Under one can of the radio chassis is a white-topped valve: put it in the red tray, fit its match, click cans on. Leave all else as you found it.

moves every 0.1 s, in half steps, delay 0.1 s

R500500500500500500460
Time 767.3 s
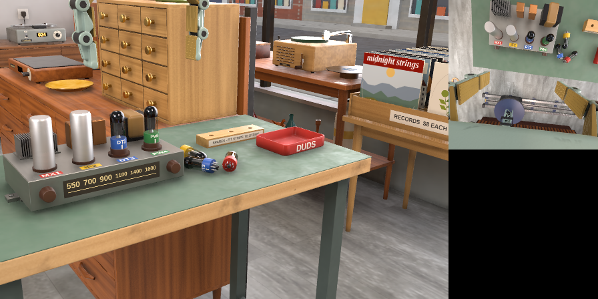C518 R463530460500600500581500559176e511383371

R489504506500496500460
R474512515500492500460
R456522525500484500500
R445526531500472500460
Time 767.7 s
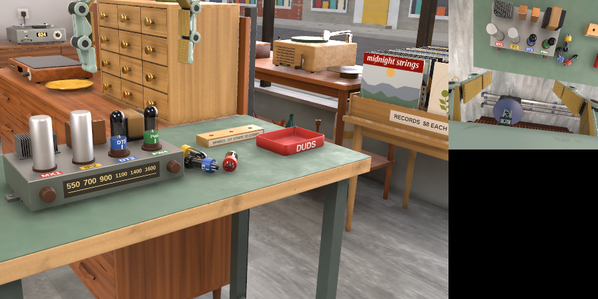C518 R457533464500600499575500566146e507387375

R440528534500466500460
R439530536501464502460
R439530536502462503460
R439528536502462503460
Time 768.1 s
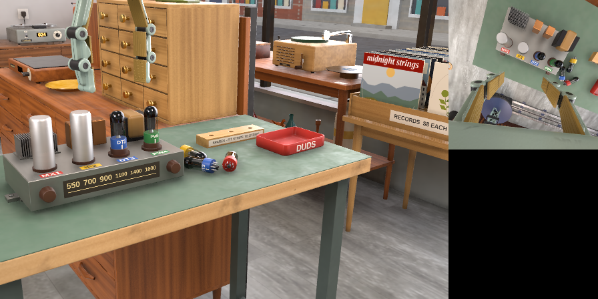C518 R444539471501600499554501584089e498397382

R437530537502464503460
R439532536501464502500
R444534532504468502500
R453538527504474502500
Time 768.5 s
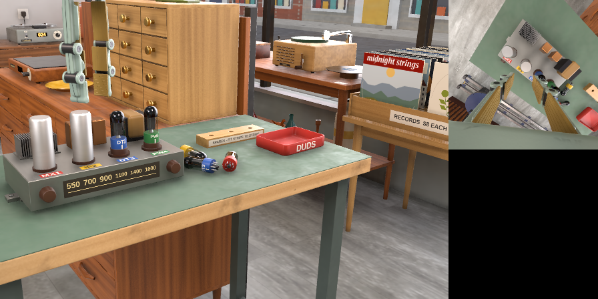C518 R433545478501600499534501594056e489410389

R470544516502484503500
R486554508
R498552501
R500544500
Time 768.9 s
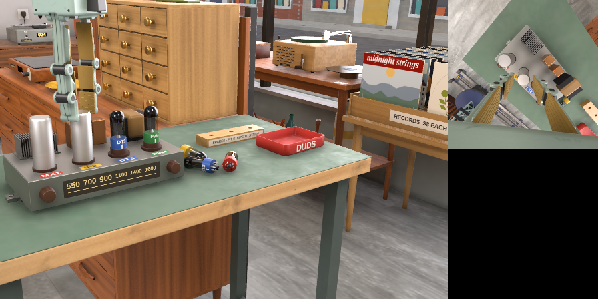C518 R429557480501600499527501596056e486417393

R501528502
R502512499
hold
R500498500501500502460
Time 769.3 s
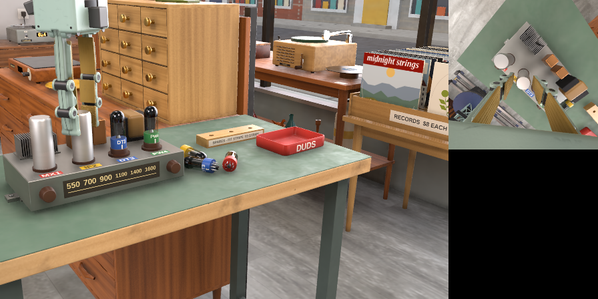C518 R429559480500600500527500596056e485418394

R500498503500500500460
R500500500500500500460
R500502500500500500460
R500502500500500500490
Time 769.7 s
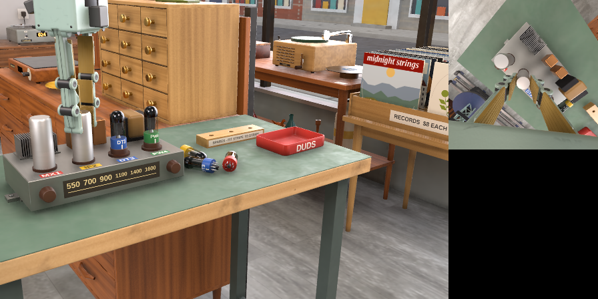C518 R429559480500600500527500596038e485418394

R500502500500500500490
R500502500502500499490
hold
hold
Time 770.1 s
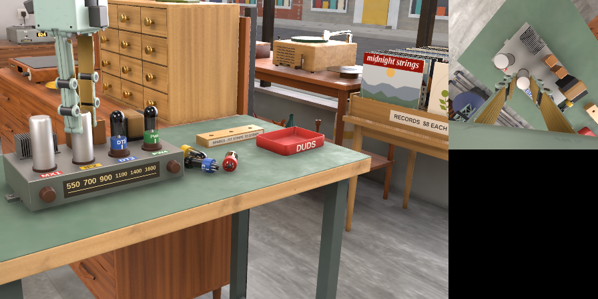C518 R429559480500600500527500596038e485418394

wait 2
R500496500
R499492498
R499484498503500500500
R499476498
R500468500
R501452502499500498500
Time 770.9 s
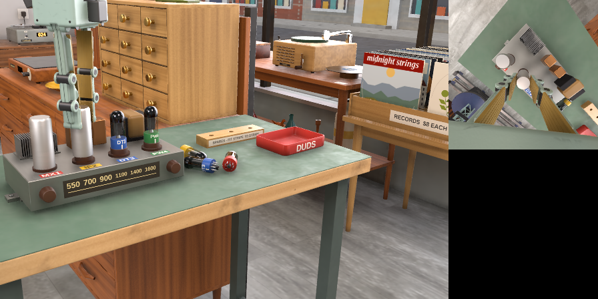C518 R428555480500600501527499596038e486415391

R503430500497500500500
R501422502
R500436500
R498460501
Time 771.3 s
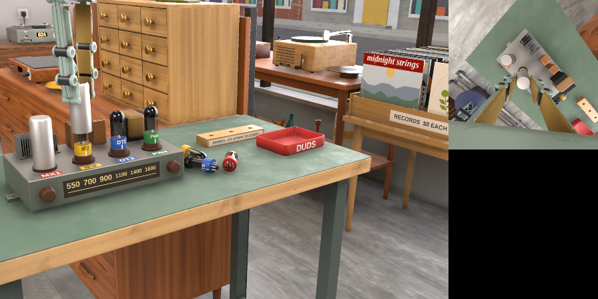C518 R429541480499600501527499596038e489410388

R498482501
hold
hold
hold
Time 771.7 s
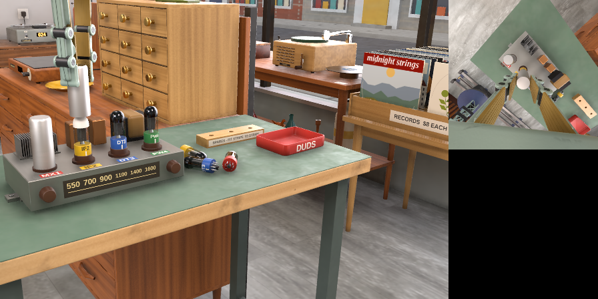C518 R429537480500600500527500596038e489409388

hold
R503482498
R505466493500498500500
R514470479500496500500
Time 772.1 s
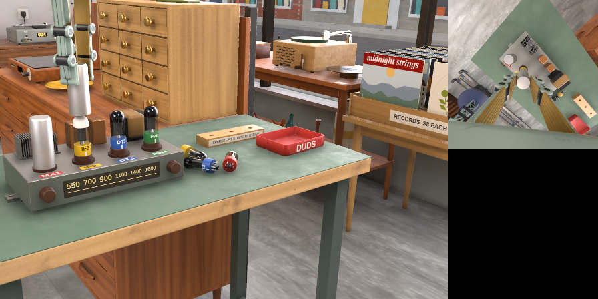C518 R429533480500600500526500596038e490407387

R524498466499494498500
R534528453499490498500
R541546442498488501500
R544564440498486501500
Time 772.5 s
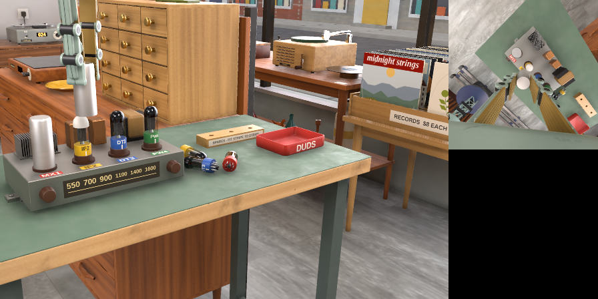C518 R436538470499600501520499598038e493399381

R544572440497486500500
R537580447499484498500
R532584454499484498500
R526590465499486498500
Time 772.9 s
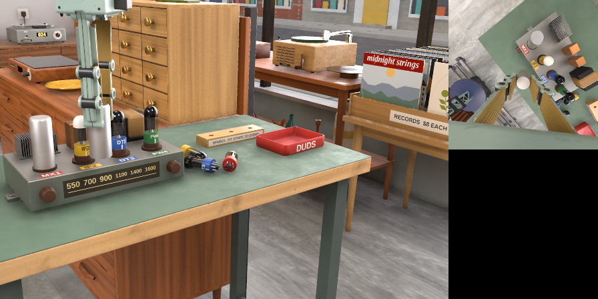C518 R444555459499600501508499600038e495397380

R520592474497488500500
R512576486497490500500
R505558493500494500500
R500540497
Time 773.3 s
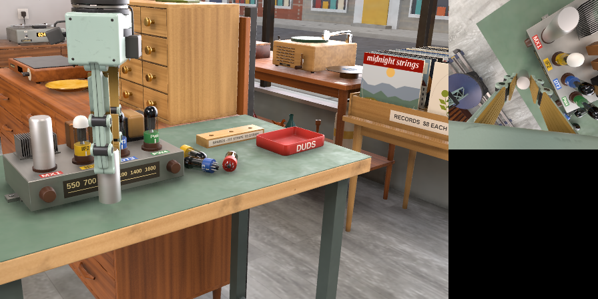C518 R447572455499600499501501600038e492404385

R500530500
R500514500
hold
hold
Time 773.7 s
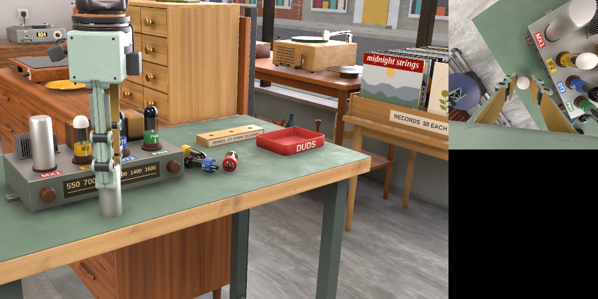C518 R447576455499600500501500600038e491406386

hold
R500500500500500500516
hold
hold
hold
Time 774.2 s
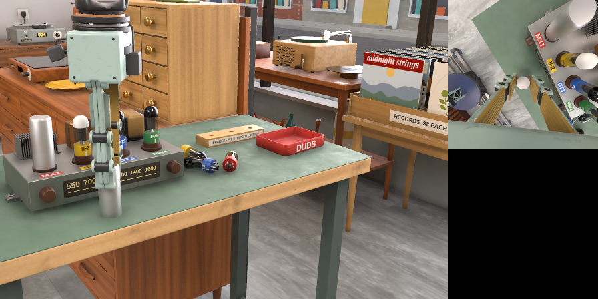C518 R447576455499600500501500600054e491406386

hold
hold
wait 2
R500478500
R500456500
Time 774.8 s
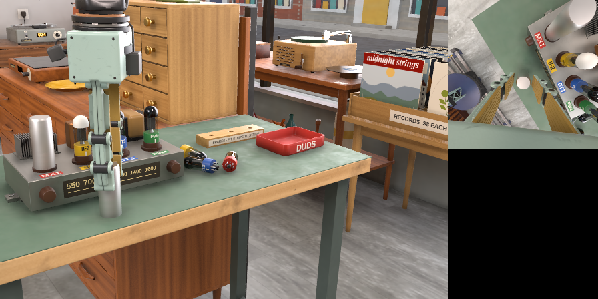C518 R447573455499600500501500600054e492405386

R500432503498498504500
R496426508497494510492
R489430521496488518500
R481442531493484526500
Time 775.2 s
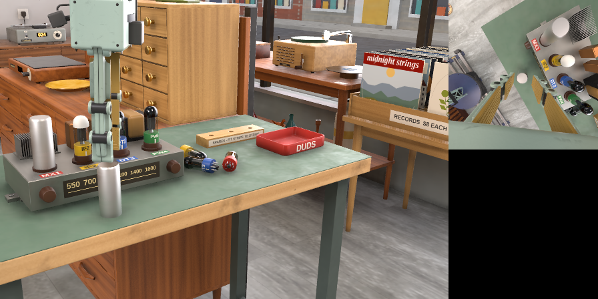C518 R446559457492600499496500600050e498397382

R476460544492482532500
R473468550493482533500
R471476554493482533500
R468482556492480535500
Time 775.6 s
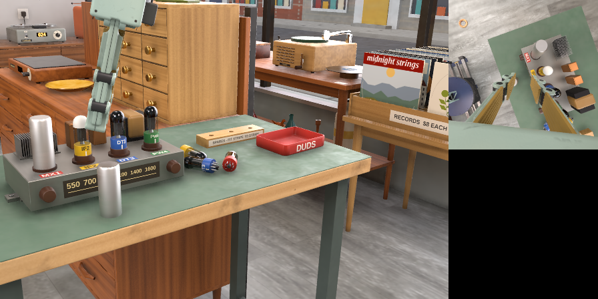C518 R439551468470595491480503598046e505400388

R469488558493480536500
R469496558494482535500
R471512551495484532500
R477530541495488529500
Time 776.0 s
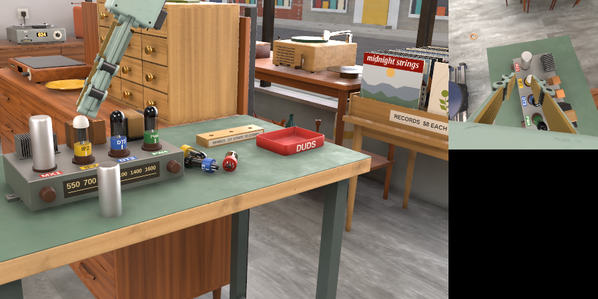C518 R434550478454587482467502595046e510412401

R485550527496492521500
R494560512
R496556501
R500542497502502503500
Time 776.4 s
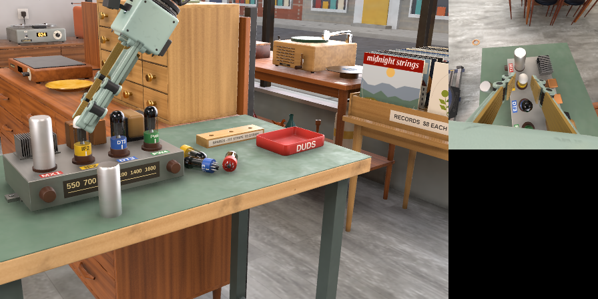C518 R432562481447582478463501593046e510423410

R502522499
hold
hold
R500500500500500500460
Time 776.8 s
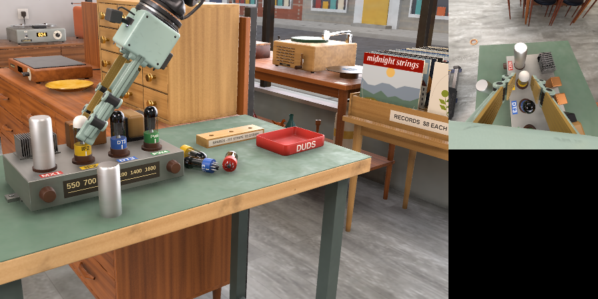C518 R432564481447582479464500593046e510424410

R500502500500500500460
R500502500500500500460
R500500500500500500464
hold
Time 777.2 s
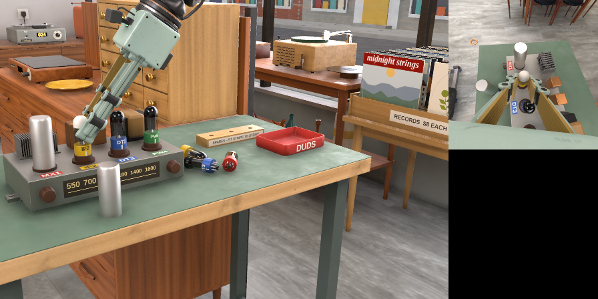C518 R432564481447582479464500593027e510424410

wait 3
R500496500
R503492500501500502500
R503486500
R503480500500500503500
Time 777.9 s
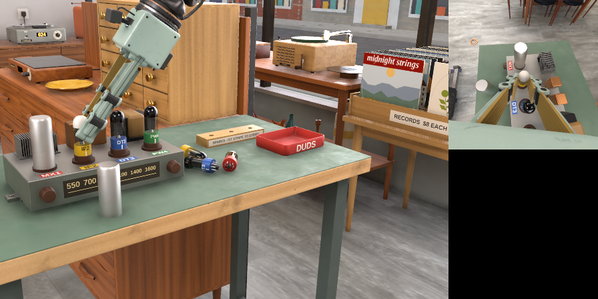C518 R432564481446582480464499593026e511423410

R501476502
R501476502499500498500
R500470500
R501454502
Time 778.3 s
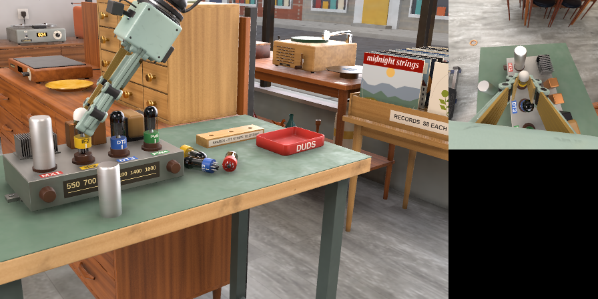C518 R432559482446582480464500593026e511420408

R512432509502498493500
R524420517506496488500
R542422531511496479500
R562442546516496472500
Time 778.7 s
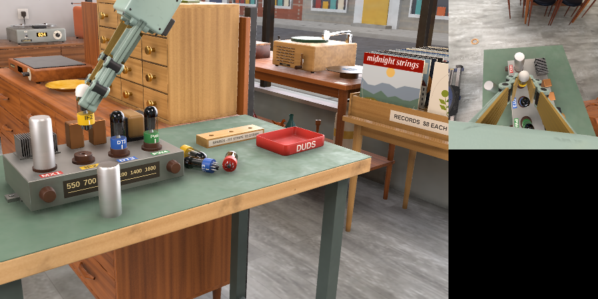C518 R436544484451585482463499593026e513412403

R575466556518494468500
R583488560518494465500
R584504561518494465500
R584514561521494465500
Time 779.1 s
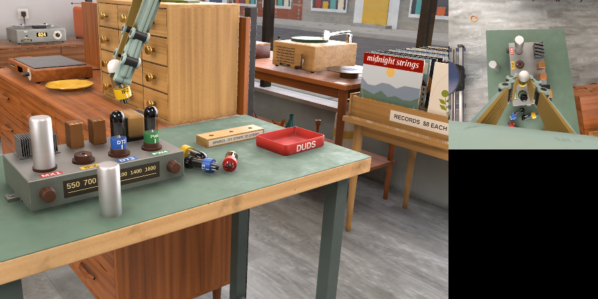C518 R454538497474596492458496591026e514411402

R584522561523496464500
R583528560523496464500
R581532561521494463500
R581534561521494463500
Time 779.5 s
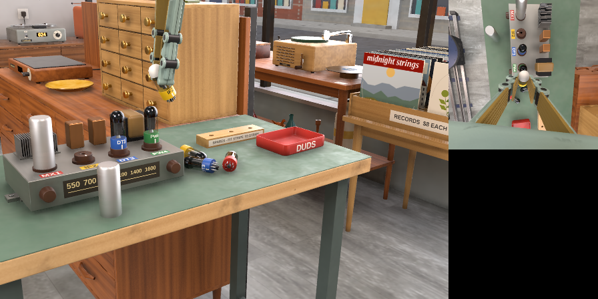C518 R470542508494600503454494589026e513413404

R580534559523494464500
R582534558524494463500
R580536556524494463500
R579536558523494464500
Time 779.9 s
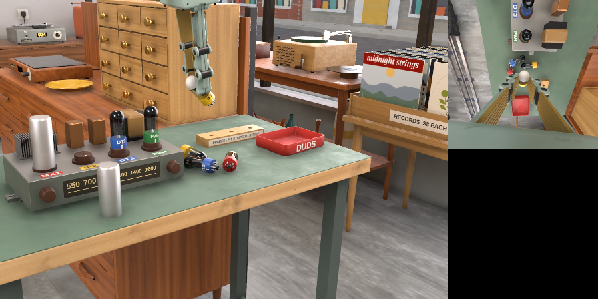C518 R490550522520596519448494585026e511418406

R579534558523494464500
R580534559523494464500
R580536559523494464500
R579534558523494464500
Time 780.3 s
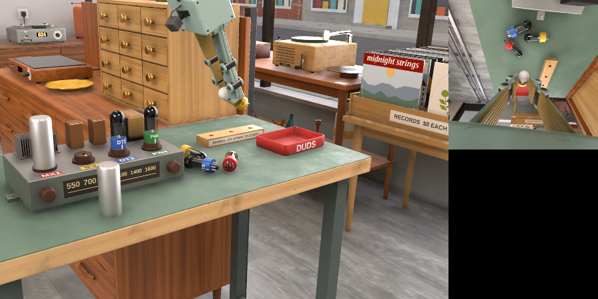C518 R505556533538587531444495583026e509426411

R579536558523494464500
R579536558523494464500
R579540558523494464500
R576546554521494465500
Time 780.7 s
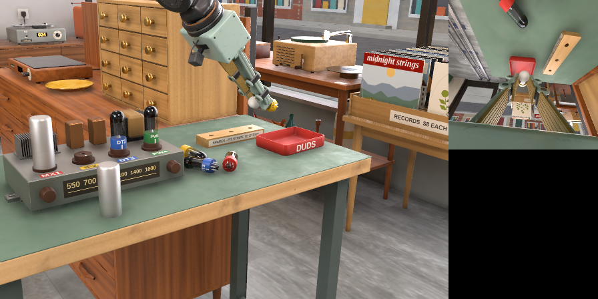C518 R524564547558568545440498580026e509438418

R567556549519494472500
R554562539514494482500
R533556522509496488500
R515542509
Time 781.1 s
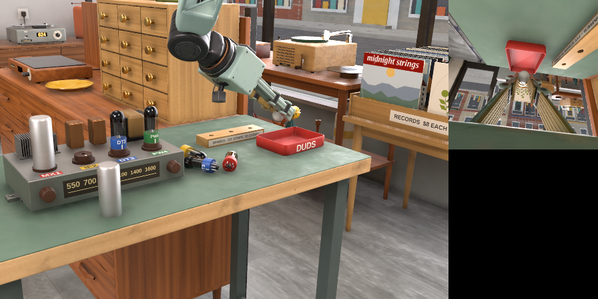C518 R536575555565555552438500578026e510453425

R503526500
hold
hold
hold
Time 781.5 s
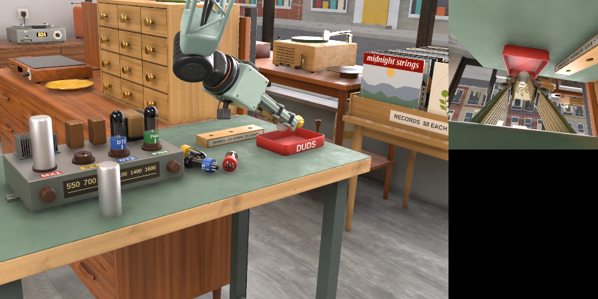C518 R536578555566554553437500578026e510456426

R499516498
R495532497
R495538497
R496534495
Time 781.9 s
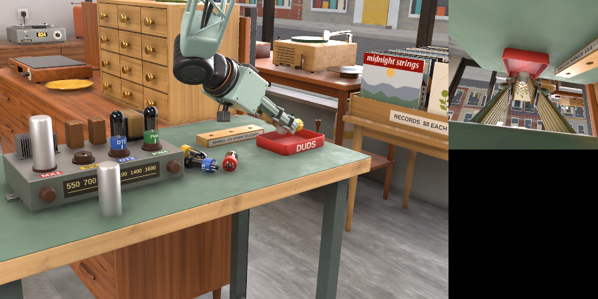C518 R536583555566555552438500578026e509459427

R498526497
R499520498
R500512500
hold
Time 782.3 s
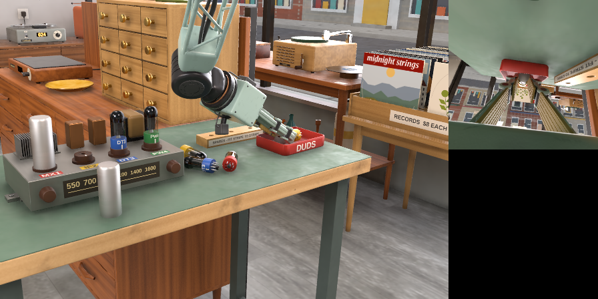C518 R535588554566554552437500578026e508462428

hold
hold
R500500500500500500510
hold
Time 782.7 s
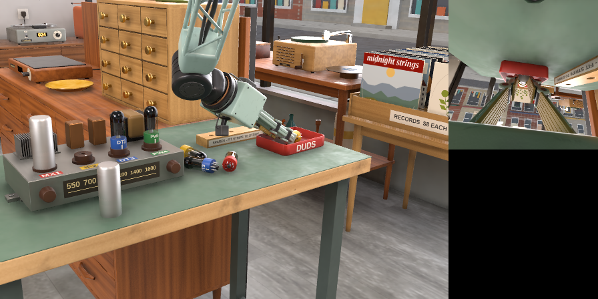C518 R535588554566554552437500578026e508462428

hold
hold
hold
hold
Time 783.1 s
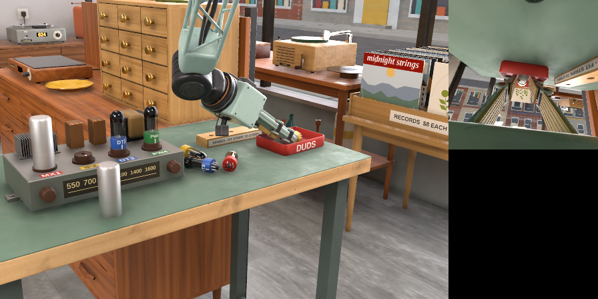C518 R535588554566554553437500578037e508462428

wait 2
R500478500
R499458498
R491450495500504503500
R479462493501508507514
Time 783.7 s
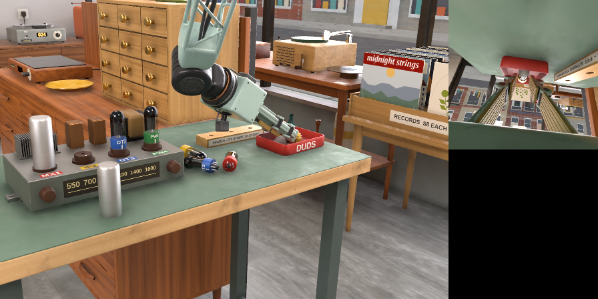C518 R535581554566555552438500578037e508457426

R467474488500516513500
R459484484499522518500
R456494484500528523500
R458498482501530524500
